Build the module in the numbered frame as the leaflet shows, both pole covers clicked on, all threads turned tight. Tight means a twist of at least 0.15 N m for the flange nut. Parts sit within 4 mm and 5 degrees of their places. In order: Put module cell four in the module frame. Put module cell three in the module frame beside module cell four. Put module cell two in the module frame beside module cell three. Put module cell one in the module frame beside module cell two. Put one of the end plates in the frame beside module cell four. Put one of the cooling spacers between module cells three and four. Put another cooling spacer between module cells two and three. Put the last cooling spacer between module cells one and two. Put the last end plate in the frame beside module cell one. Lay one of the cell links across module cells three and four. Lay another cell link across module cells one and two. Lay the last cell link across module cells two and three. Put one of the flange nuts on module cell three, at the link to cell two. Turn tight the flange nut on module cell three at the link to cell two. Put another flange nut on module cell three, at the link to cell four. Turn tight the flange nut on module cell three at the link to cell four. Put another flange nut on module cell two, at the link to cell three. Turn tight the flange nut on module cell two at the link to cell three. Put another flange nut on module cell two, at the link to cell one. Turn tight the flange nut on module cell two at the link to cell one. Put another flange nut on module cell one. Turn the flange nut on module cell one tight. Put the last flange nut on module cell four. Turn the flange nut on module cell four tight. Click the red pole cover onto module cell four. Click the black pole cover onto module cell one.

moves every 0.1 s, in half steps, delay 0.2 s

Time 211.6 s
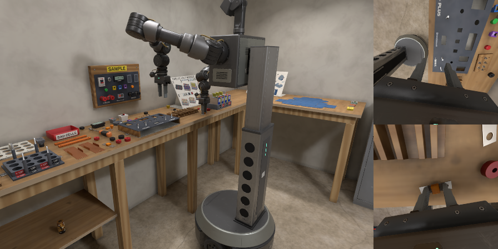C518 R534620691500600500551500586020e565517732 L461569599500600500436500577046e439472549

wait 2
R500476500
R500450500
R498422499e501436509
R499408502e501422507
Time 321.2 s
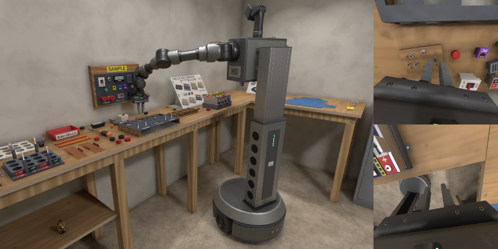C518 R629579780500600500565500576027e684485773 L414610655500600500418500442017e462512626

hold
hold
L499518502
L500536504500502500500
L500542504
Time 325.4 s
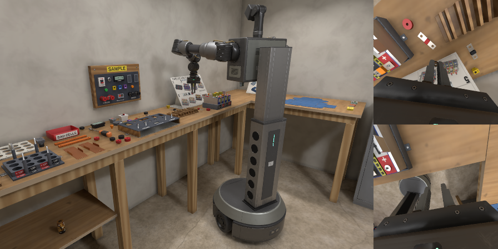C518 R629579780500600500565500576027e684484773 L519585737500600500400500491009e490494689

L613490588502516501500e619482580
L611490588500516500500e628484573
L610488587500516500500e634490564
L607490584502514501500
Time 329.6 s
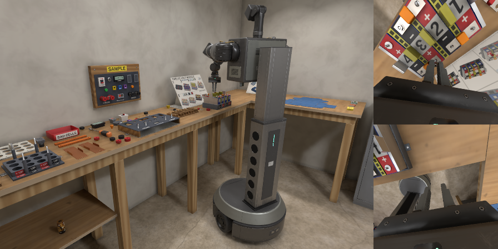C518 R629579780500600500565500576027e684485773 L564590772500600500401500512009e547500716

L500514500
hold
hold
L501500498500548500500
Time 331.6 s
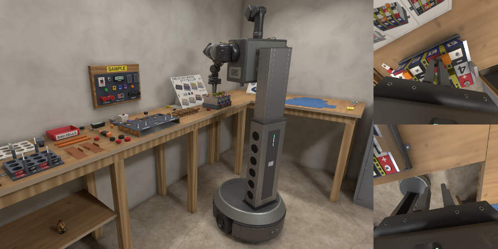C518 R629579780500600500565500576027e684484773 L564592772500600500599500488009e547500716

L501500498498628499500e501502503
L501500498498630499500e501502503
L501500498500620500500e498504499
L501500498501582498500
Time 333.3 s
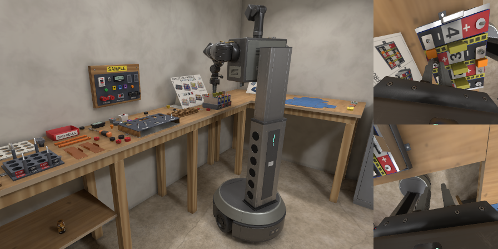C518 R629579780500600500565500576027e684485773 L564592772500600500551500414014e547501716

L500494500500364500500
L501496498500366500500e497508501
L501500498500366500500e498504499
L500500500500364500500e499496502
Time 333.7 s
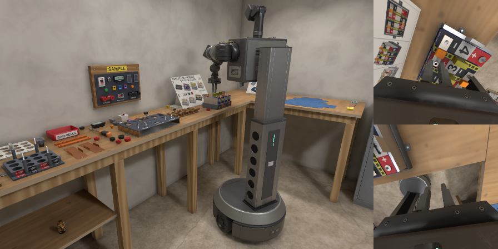C518 R629579780500600500565500576027e684485773 L564591772500600500599500484014e547505716

L500500500500364500500e500498500
L500498500500364500500e499498502
L498500499498366499500e502500501
L498500499498366499500e504500501
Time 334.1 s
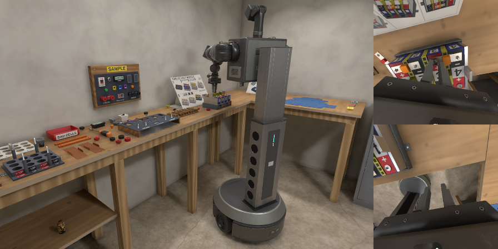C518 R629579780500600500565500576027e684485773 L564591772500600501581500559014e546504716

L500500500500366500500e500500500
L501498498499366502500e503500499
L501502498500364500500e499502502
L500508500500364500500e503508499
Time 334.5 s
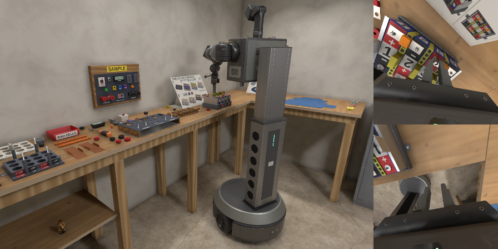C518 R629579780500600500565500576027e684485773 L564591772500600500495500600014e547504716

L500510500500364500500e504508501
L501510498498366499500e505510498
L500500500500382500500e500502500
L500500500500410500500
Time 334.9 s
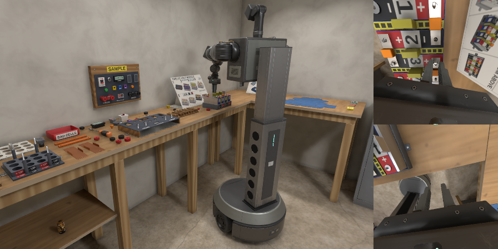C518 R629579780500600500565500576027e684485773 L564592772500600500419500558014e547505716

L501500498500444500486e499500502
L501500498
hold
hold
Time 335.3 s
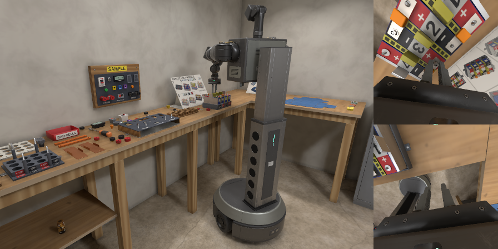C518 R629579780500600500565500576027e684485773 L564592772500600500402500518009e547506716

L500498500500524500500
L500498500500570500500
L500498500500608500500
L500498500500624500500
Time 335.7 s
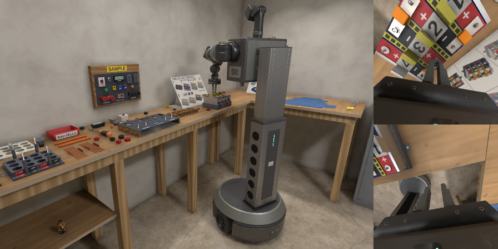C518 R629579780500600500565500576027e684485773 L564592772500600500404500527009e547505716

L501500498500626500500
L501500498500626500500
L499500497500626500500e497492501
L501500498500626500500e499500502
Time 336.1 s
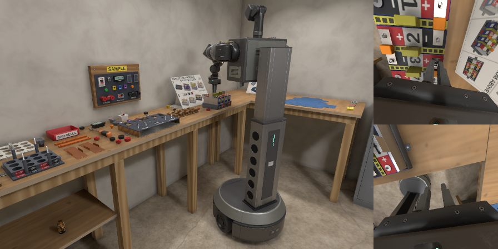C518 R629579780500600500565500576027e684485773 L564593772500600500462500593009e547500716

L501500498500626500500e497506501
L501500498500628500500
L501500498500626500500e499496502
L501500498500626500500e500500500
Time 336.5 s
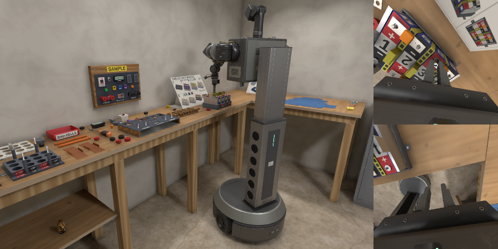C518 R629579780500600500565500576027e684485773 L564593772500600500544500590009e547500716

L501500498500626500500e497506501
L499500497501626498500e498502499
Re498500499 L499500497501626498500e496498499
L499500497500626500500e498498499
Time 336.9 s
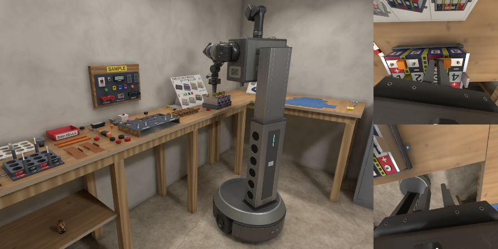C518 R629579780500600500565500576027e684484773 L564593772500600500593500538009e547500716

L501500498500626500500e499502502
L501500498500628500500e500500500
L501500498500628500500e500500500
L501500498500628500500e499502502
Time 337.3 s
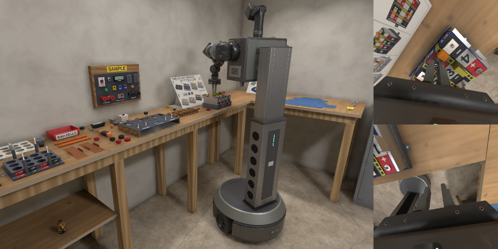C518 R629579780500600500565500576027e684485773 L564593772500600500590500457009e547500716

L499500497500602500500
L499500497498556499500
hold
hold
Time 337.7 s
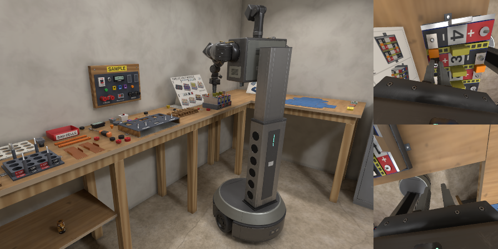C518 R629579780500600500565500576027e684485773 L564593772500600500535500406009e547499716

L499500497500500500500
hold
hold
L501500498500500500510
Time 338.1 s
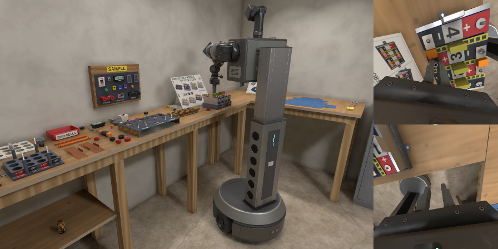C518 R629579780500600500565500576027e684485773 L564593772500600500534500406009e547499716

L501500498500500500505
hold
hold
L498498499500492500500
L499496502500450500500
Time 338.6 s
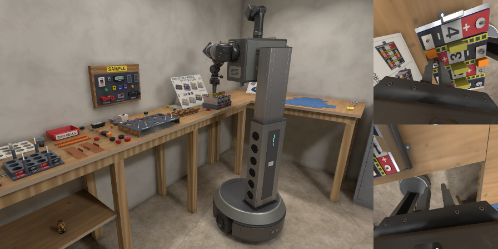C518 R629579780500600500565500576027e684485773 L564593772500600500534500406014e547499716

L499492502500404500500
L500492500500372500500
L498492499499366502500
L499496497500364500500
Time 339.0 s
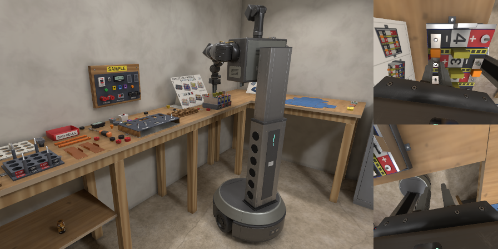C518 R629579780500600500565500576027e684485773 L564592772500600500575500434014e546502716

L500496500500364500500e500510500
L500498500498366499500e504500500
L500498500498366499500e506496502
L500500500500366500500e499500502
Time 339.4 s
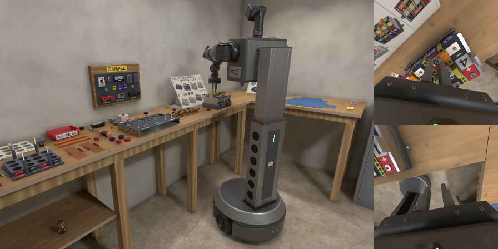C518 R629579780500600500565500576027e684485773 L564591772500600500596500529014e547504716

L500500500499366502500e503500499
L500502500499366502500e504500500
L501500498500364500500e497500501
L500496500500364500500e501498498
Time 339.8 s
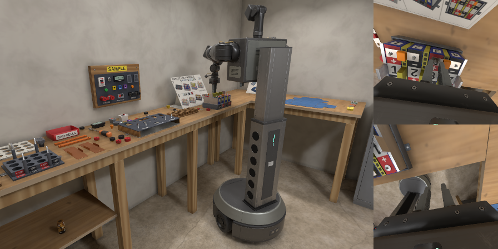C518 R629579780500600500565500576027e685486773 L564591772500600500538500592014e547505716

L499500497500364500500e500502500
L499508497500364500500e501508503
L500510500500364500500e501508503
L500510500498366499500e506506500
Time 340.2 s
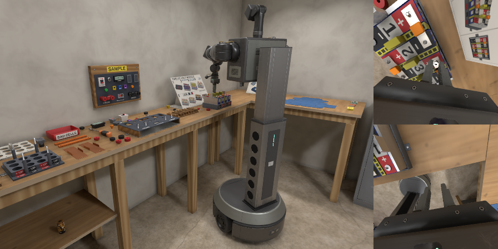C518 R629579780500600500565500576027e684484773 L564591772500600500462500592014e547505716

L500506500500370500500e500504500
L500498500500396500500
L501500498500426500486
L501500498500460500500e501502503
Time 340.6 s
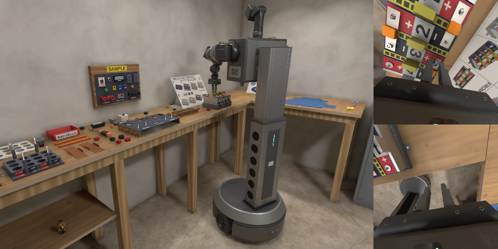C518 R629579780500600500565500576027e684485773 L564592772500600500406500535014e547506716

L500500500500484500500
hold
L500500500500508500500
L500500500500548500500
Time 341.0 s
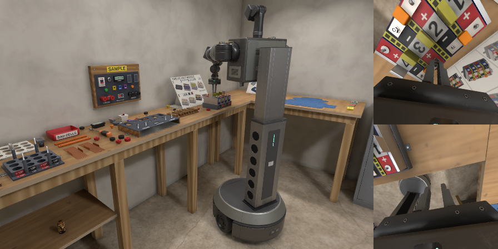C518 R629579780500600500565500576027e684485773 L564593772500600500402500517009e547506716

L500500500500592500500
L500500500500620500500
L500500500500626500500
L500500500500626500500
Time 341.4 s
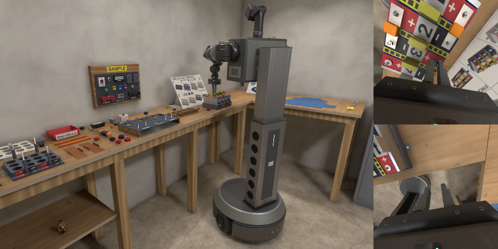C518 R629579780500600500565500576027e684485773 L564593772500600500421500561009e547504716

L500500500500626500500
L500500500500626500500e499490502
L501500498500626500500e497500501
L501500498501626498500e494506500
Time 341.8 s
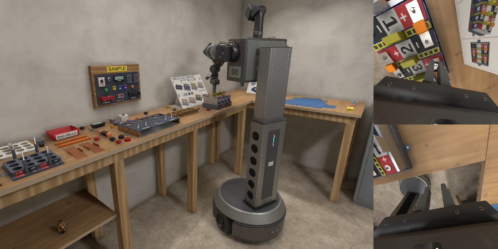C518 R629579780500600500565500576027e684485773 L564593772500600500493500600009e548500716

L501500498501626498500e496504500
L501500498500628500500e501502503
L501500498500626500500e504498501
L501500498500626500500e499500502
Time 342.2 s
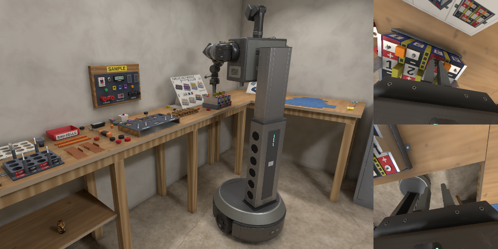C518 R629579780500600500565500576027e684484773 L564593772500600500569500572009e547500716

L501500498500626500500e497502503
L499500497500626500500e498500499
L499500497500626500500e499498497
L499500497500626500500e498498499
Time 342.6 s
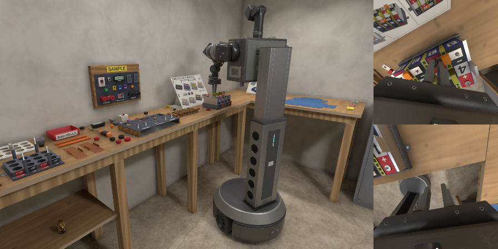C518 R629579780500600500565500576027e684485773 L564593773500600500599500486009e547500716

L499500497500626500500e498500499
L499500497498626499500e501500503
L499500497500620500500e498498499
L499500497500582500500
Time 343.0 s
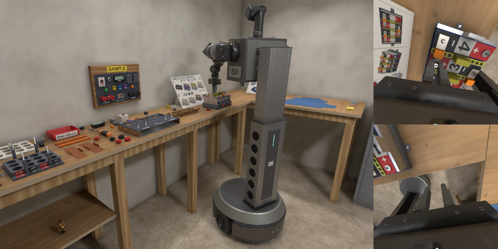C518 R629579780500600500565500576027e684485773 L564593772500600500557500418009e547500716

hold
hold
L498500499500500500500
hold
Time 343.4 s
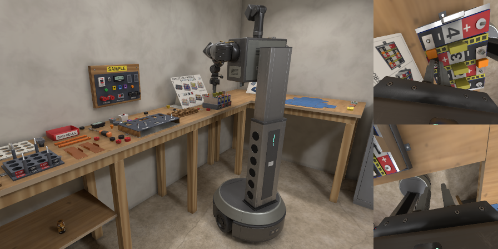C518 R629579780500600500565500576027e684485773 L564593772500600500534500406009e547499716

hold
L498500499500500500510
L498500499500500500505
hold
hold
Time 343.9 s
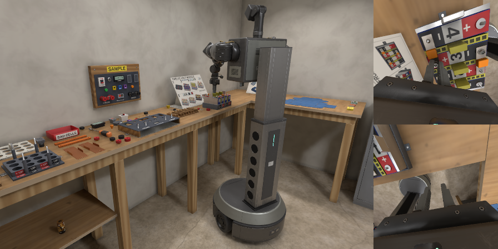C518 R629579780500600500565500576027e684485773 L564593772500600500534500406019e547499716

hold
hold
L501498498500472500500
L500494500500426500500
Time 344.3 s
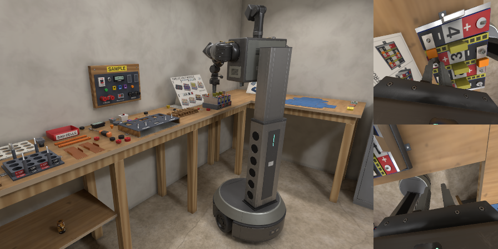C518 R629579780500600500565500576027e684485773 L564593772500600500534500406014e547499716

L500492500500386500500
L500490500500368500500
L501492498498364499500
L498494499498364499500e502510501
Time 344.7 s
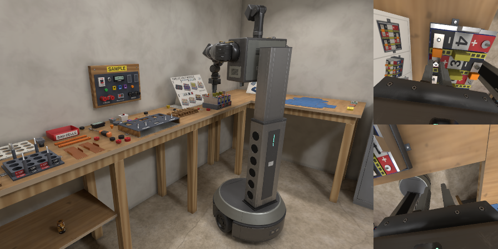C518 R629579780500600500565500576027e684485773 L564592772500600501582500443014e546502716

L499500497498366499500
L500500500499364502500e504500500
L500500500499364502500e504498500
L500498500499364502500e504494500
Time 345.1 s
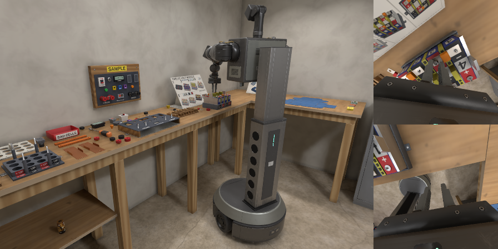C518 R629579780500600500565500576027e684485773 L564591772501600500596499529014e547505716

L501498498500366500500e497500501
L501500498500366500500e499500502
L498502499500364500500e500502500
L498500499500366500500e497500501
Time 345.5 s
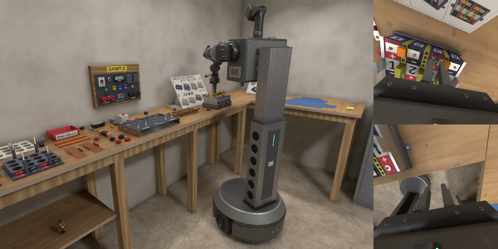C518 R629579780500600500565500576027e684485773 L564591772500600500538500593014e547504716

L500502500500364500500e500504500
L500510500500364500500e502510501
L500512500500364500500e504510501
L500508500500366500500e503506499
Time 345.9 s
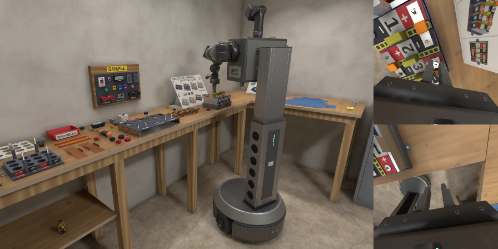C518 R629579780500600500565500576027e684485773 L564592772500600500442500582014e547505716

L501502498500380500500e499500502
L501500498498408499500
L501500498500446500486
L500500500500474500500
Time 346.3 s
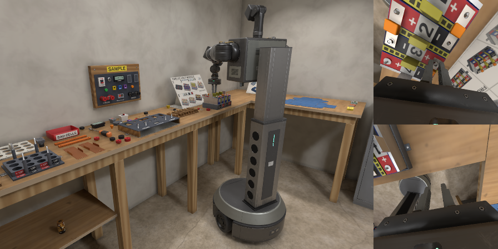C518 R629579780500600500565500576027e684485773 L564593772500600500403500524014e547506716

hold
hold
hold
hold
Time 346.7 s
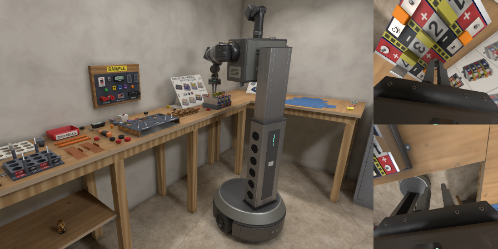C518 R629579780500600500565500576027e684485773 L564593772500600500402500517009e547507716

L500498500500526500500e499484502
L500498500500570500500
L500498500500608500500
L500498500500622500500
L500500500500626500500
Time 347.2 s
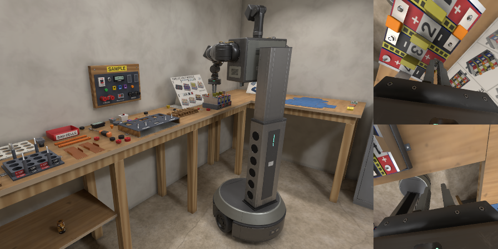C518 R629579780500600500565500576027e684485773 L564593772500600500421500561009e547503716

L500500500500628500500e499484502
L501500498500628500500e499494502
L501500498500626500500e500498500
L501500498501624498500e496500500
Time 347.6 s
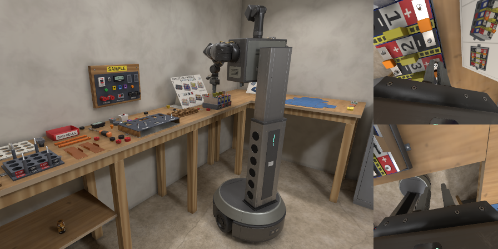C518 R629579780500600500565500576027e684485773 L564593772500600500483500599009e547500716

L501500498501626498500e496500499
L501500498500626500500e500502500
L501500498500628500500e500502500
L501500498500626500500e500500500
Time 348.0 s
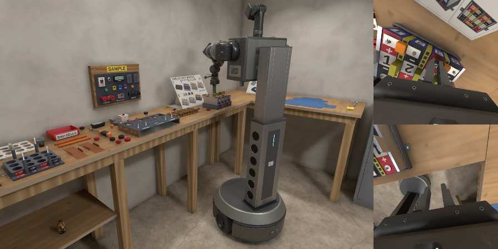C518 R629579780500600500565500576027e684485773 L564593772500600500561500579009e547500716

L501500498500626500500e501502498
L499500497500626500500e500502500
L499500497500626500500e498500499
L499500497500626500500e496498500
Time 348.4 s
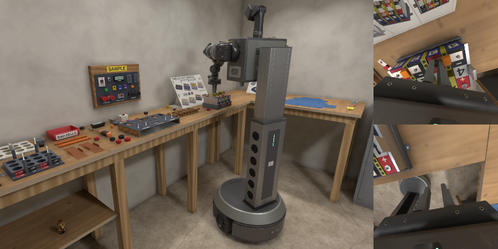C518 R629579780500600500565500576027e684485773 L564593773500600500600500508009e547500716

L499500497500626500500e497498501
L499500497500628500500e497500501
L499500497500628500500e500498500
L499500497500602500500
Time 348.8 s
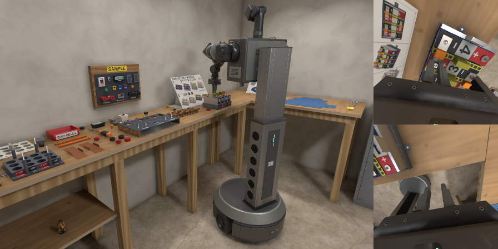C518 R629579780500600500565500576027e684485773 L564593772500600501572500431009e547500716

L499500497498556499500e504500501
hold
L498500499500502500500
L498500499500500500500
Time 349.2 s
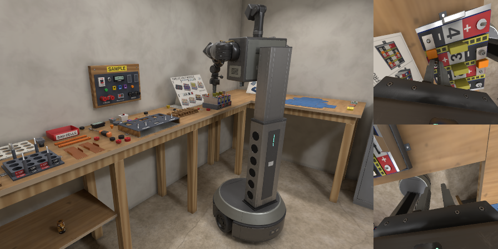C518 R629579780500600500565500576027e684485773 L564593772500600500534500406009e547500716

hold
hold
L498500499500500500510
L498500499500500500505
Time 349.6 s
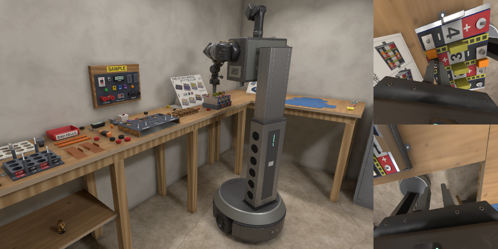C518 R629579780500600500565500576027e684484773 L564593772500600500534500406009e547500716

hold
hold
hold
hold
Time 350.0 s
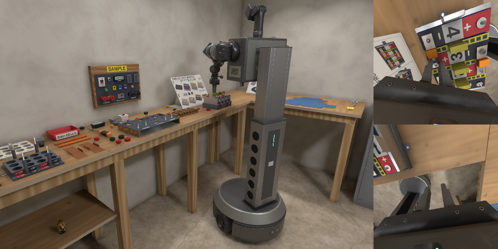C518 R629579780500600500565500576027e684485773 L564593772500600500534500406014e547500716

L501498498500492500500
L501494498500450500500
L500492500500404500500
L500490500500374500500
L500492500500366500500
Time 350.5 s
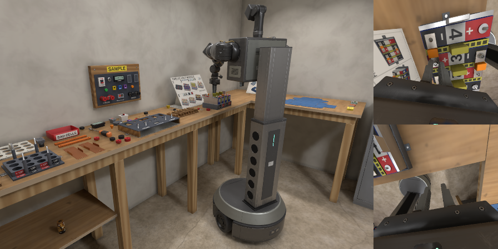C518 R629579780500600500565500576027e684484773 L564592772500600500559500419014e547501716

L500494500500364500500
L501498498498364499500e502508501
L498498499498364499500e501500503
L498498499499366502500e504496501
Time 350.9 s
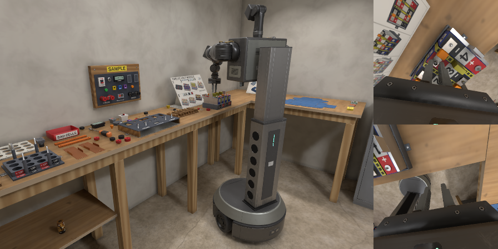C518 R629579780500600500565500576027e684485773 L564591772501600500600499507014e547505716

L500498500499366502500e504498500
L501500498500364500500e497498501
L500500500500366500500e500500500
L498500499500364500500e498502499
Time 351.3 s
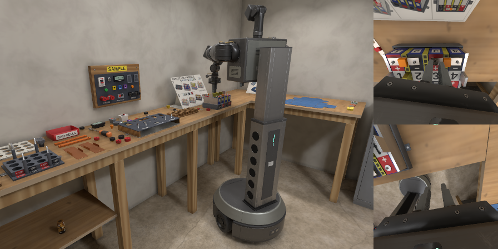C518 R629579780500600500565500576027e684485773 L564591772500600500566500575014e547504716

L501502498500366500500e499502502
L500498500500364500500e498498499
L501506498498366499500e504504500
L501514498498364499500e506512500
